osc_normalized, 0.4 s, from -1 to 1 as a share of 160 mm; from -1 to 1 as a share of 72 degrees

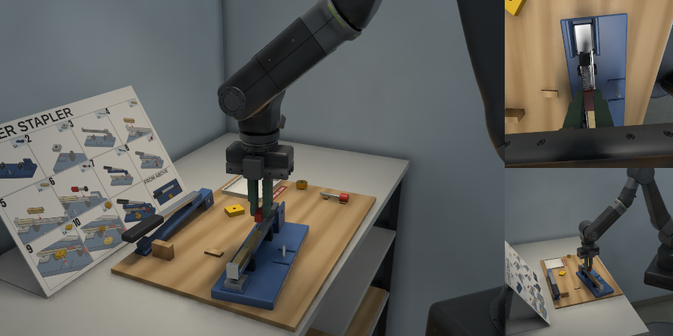R 427 302 945, 0 -1 -100, -60 -80 1, 12. Base. Camera -324 558 1349, 88 -28 -38, -31 -95 -1

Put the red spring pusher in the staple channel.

[-0.002, 0.003, -0.015, 0.000, 0.000, 0.000, 0.83, 0.000, 0.000, 0.000]
